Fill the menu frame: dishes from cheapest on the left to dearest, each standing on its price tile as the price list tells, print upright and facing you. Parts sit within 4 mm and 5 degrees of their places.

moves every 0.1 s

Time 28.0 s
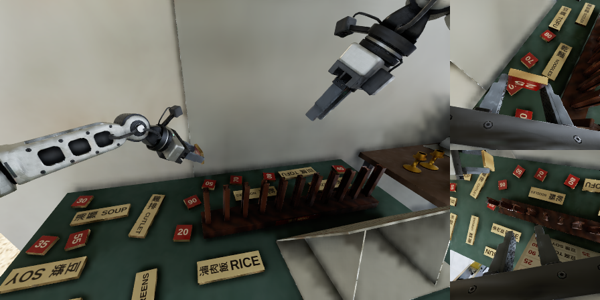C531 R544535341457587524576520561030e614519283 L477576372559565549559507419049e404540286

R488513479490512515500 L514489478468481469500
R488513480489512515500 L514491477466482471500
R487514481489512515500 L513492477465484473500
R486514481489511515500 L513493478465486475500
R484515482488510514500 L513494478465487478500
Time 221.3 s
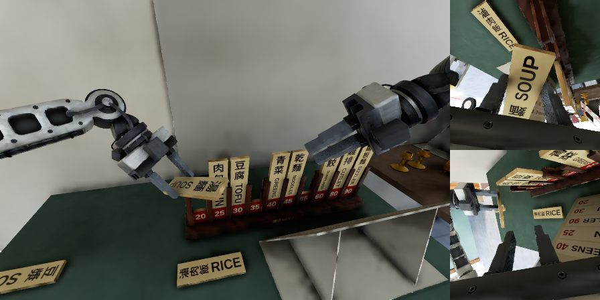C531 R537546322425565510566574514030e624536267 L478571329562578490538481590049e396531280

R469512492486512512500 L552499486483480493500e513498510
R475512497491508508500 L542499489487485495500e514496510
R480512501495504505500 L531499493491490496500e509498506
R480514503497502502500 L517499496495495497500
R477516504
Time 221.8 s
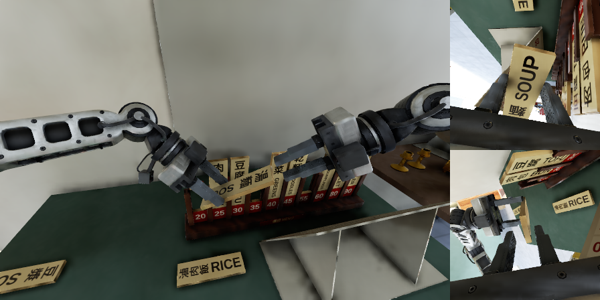C531 R523553321418556511555583493030e623534269 L498570324571570490514500599049e402530284

R473518504
R473519504 L500500501500500500500
R478515503
R486510502 L500500500
R493505501
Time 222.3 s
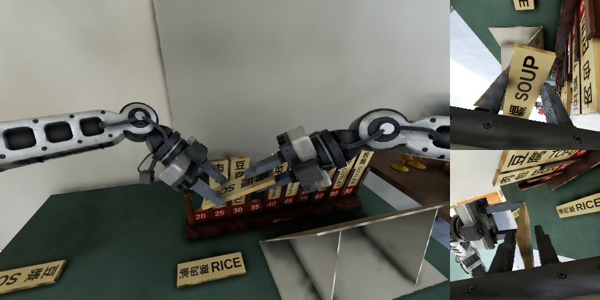C531 R511561322418556511556583492030e618527280 L498570324571570490513500599049e402530284

hold
hold
hold
hold
R500500500500500500470
hold
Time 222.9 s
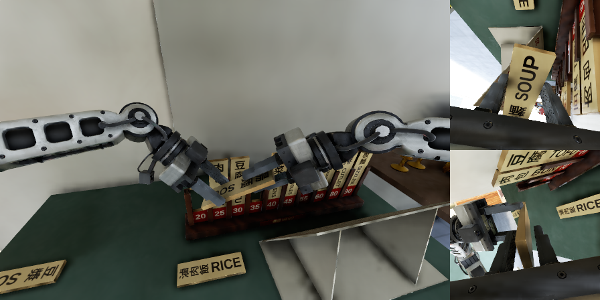C531 R510562322418556511556583492012e618526280 L498570324571570490513500599049e402530284

hold
L500500500
hold
hold
L500500500500500500517
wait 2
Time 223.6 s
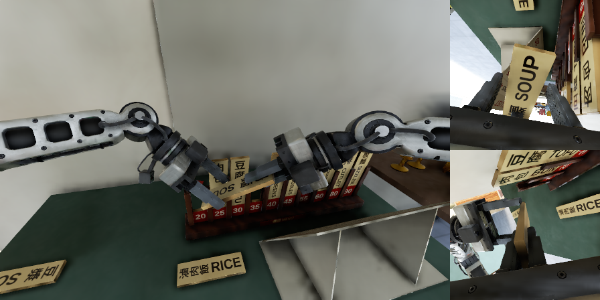C531 R510562322418556511556583492010e618526280 L498570324571570490513500599066e402530284

hold
R504505500501500500500 L496495500501501500500
R512516499502499499500 L490485501502502500500
R521521499507494494500 L488484501508508502500
R529518500515487487500 L492494499518518505500
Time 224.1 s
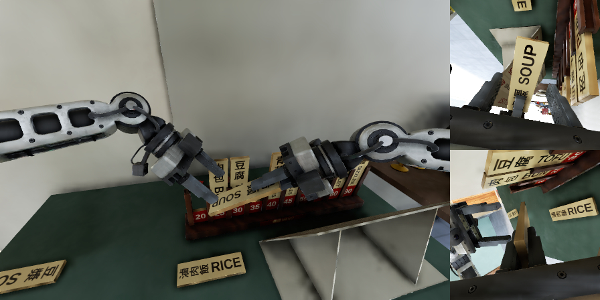C531 R515567322420559511559581499010e620530277 L494565324570571491519494598066e401528283

R535509504520481482500 L497504496525528507500
R539500507522477480500 L498510493529534508500
R540493509521474479500 L498513492530538509500
R539487511520473479500 L499516491529540510500
R539484513518472479500 L499518491526541510500
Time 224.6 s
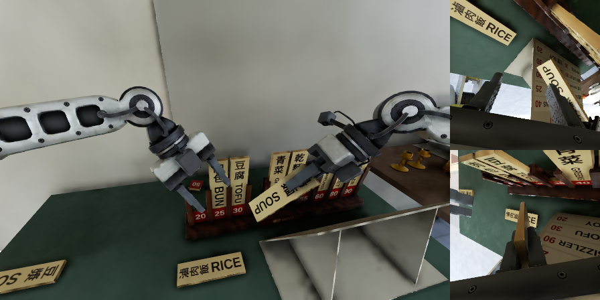C531 R536567326441581508570546554010e621531274 L493571321551585493575459552066e404527285

R538482514516471479500 L498521490524542510500
R537481515514469480500 L498524490522544510500
R536480517511468480500 L499526491519545511500
R534480520509467480500 L499529491517545511500
R532480522508467481500e486476517 L498532491515545511500e515503507
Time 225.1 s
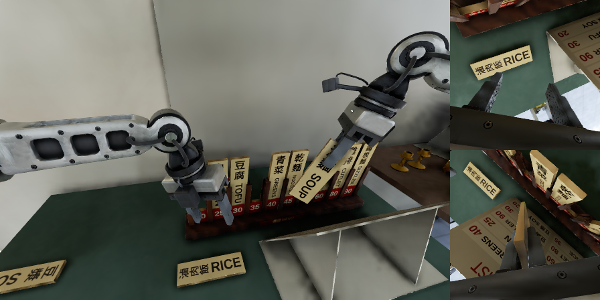C531 R556557335471596503534507594010e617523280 L492585316528596496589473463066e410529289

R528483526506466481500 L498537491512545511500
R524486531503466481500 L499541492510545512500
R514494535501472485500 L499546494507542511500
R503502538500482491500 L499548496505536509500
R496507535500491495500 L499545496503528507500
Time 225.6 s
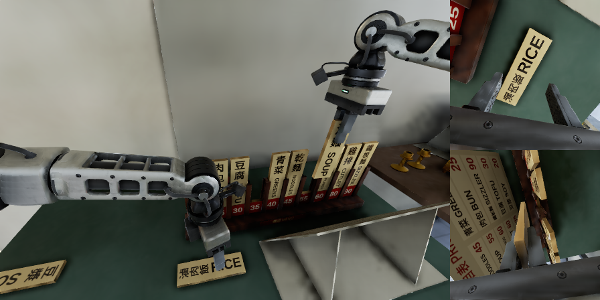C531 R566552352498600499483500598010e605513293 L491608312505600499536497407066e421536294

R494507529 L499536498502518505500
R496504519501499499500 L499523500501510503500
R498502508 L500510500
R499500502501500500500
hold
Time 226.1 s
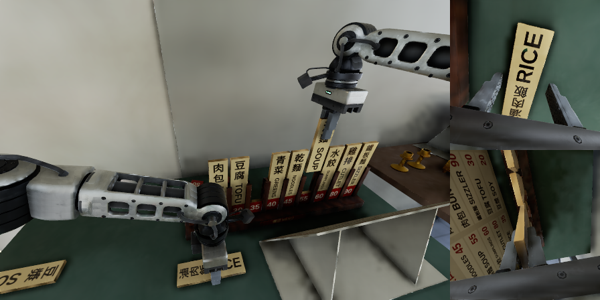C531 R565555360500600500479500598010e599512298 L491619311500600500518500402066e425542295

hold
R499503501 L498502501
R499507501 L497505501
R499509501 L498507501
R500510500 L500508501
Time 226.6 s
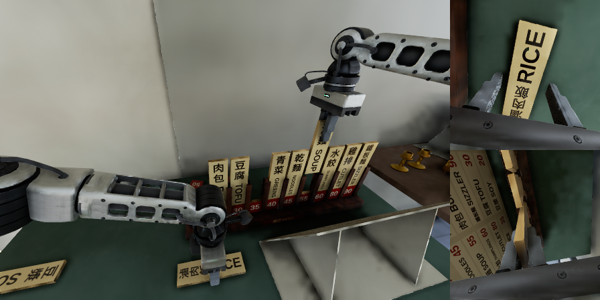C531 R564557361500600500480500598010e600513299 L490621312500600500519500402066e424542295

R500516500e503503498 L501509500
R500524500501500500500e504505499 L500509500
R500533501e505509499 L500507500
R501538501 L500505500
R500532501
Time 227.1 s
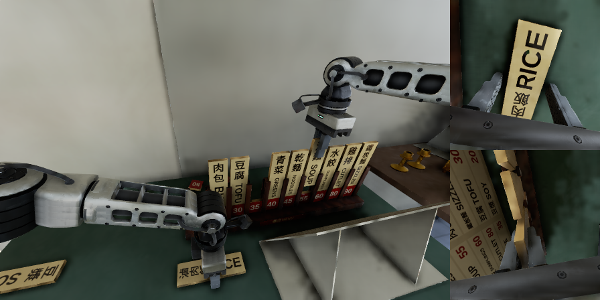C531 R564571361500600500479500598010e601517299 L491625312500600500519500402066e425545295

R500522501
R500510500
R500503501
hold
hold
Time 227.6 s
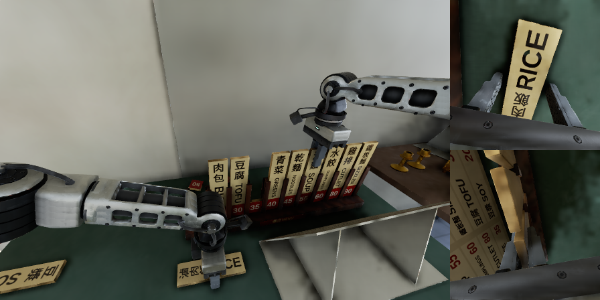C531 R564577361500600500479500598010e602519299 L491625312500600500519500402066e425545295

R500501501501500500520 L500500500500499500470
hold
R500501500
hold
hold
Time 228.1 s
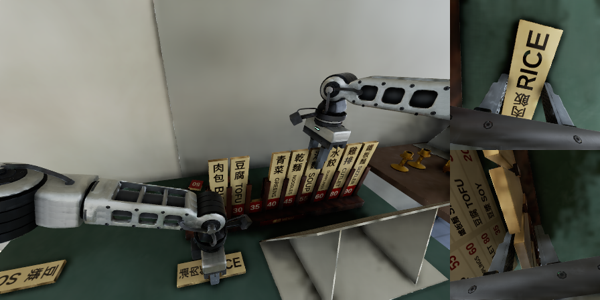C531 R564577361500600501479499598030e602519299 L490625312500600500519500402049e425545295

hold
R500487500 L500485500500502500500
R500473500 L501468500500506499500
R499463500 L502456500502518497500
R499460499499501501500 L503451499503529495500
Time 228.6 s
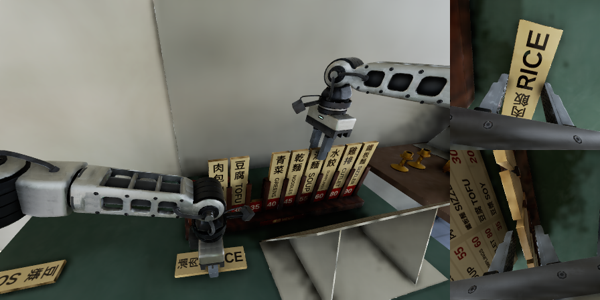C531 R564567361500600501479499598030e601516298 L491613312502600502506502400049e422538294

R498461495497507505500 L505453498505538494500
R495466490495515509500 L507459497506543494500e486479494
R492471481492522513500 L508466497508546494500e487485494
R488475473488527516500 L509472497510547494500e487490494
R485480466485529517500 L509477496512547495500
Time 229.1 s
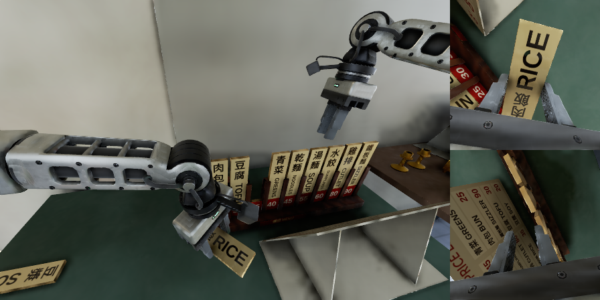C531 R561549353479598492510510599030e604513295 L495592310518598507433518428049e415529291

R483484463483529516500e519507481 L509480496514546496500
R481488462480528516500e519509480 L510482496515546496500
R479492461478527515500e519513480 L509483496517546497500
R476496461477525514500e518516480 L510484495519545498500
R473500461476523513500 L510485495520544498500
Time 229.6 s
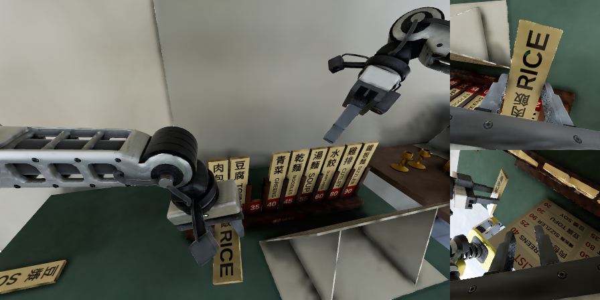C531 R550543332446581478548552571030e614519284 L500582308534593515406532512049e410527289

R470505462476520511500 L511484494521544499500
R467509465476518510500 L511483494522543499500
R467513471479514508500 L511481494523540500500
R469515477484510506500 L510479494522536500500
R475515484489507504500 L509479495518528500500
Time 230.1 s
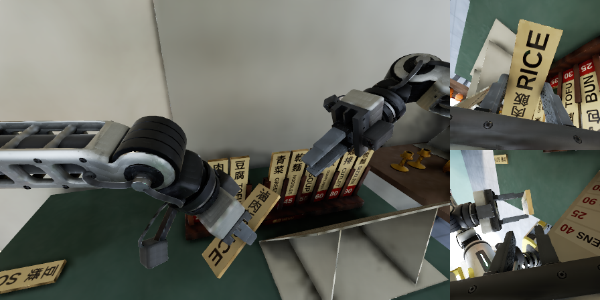C531 R533548314426560469553580528030e619528277 L506572304548585520446511583049e407526287

R480514489494504503500 L507482497513519500500
R480515491497502502500 L504490498507510501500
R478517491 L501497499
R475519490
R474519490e493493512
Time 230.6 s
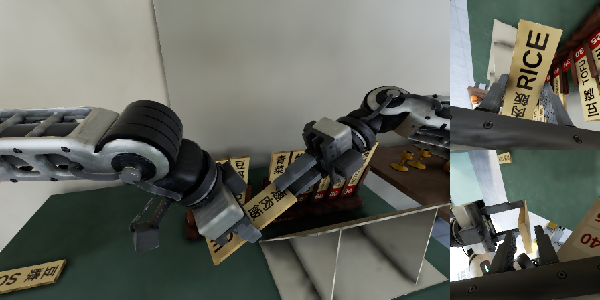C531 R520557309423556469552583521030e618528280 L508567303551583521462500593049e407525287

R479515492e493493511
R487509495e495495507 L500500500
R494505497e498498503
Re499500501
hold
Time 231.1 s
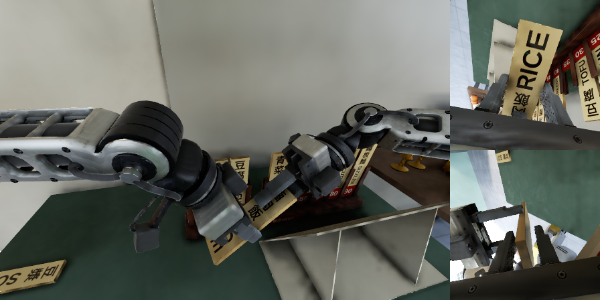C531 R514561306423556469552583521030e616526283 L508567303551583521462500592049e407525287

hold
R500500500500500500470
hold
hold
R500500500
L500500500501500499500
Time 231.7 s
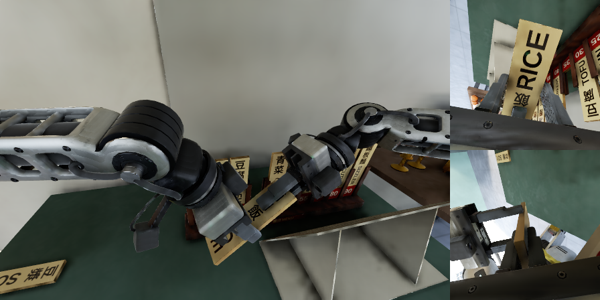C531 R514561306423556469552583521010e616526283 L508567303551583521462500592049e408525287

hold
hold
L500500500500500500517
hold
hold
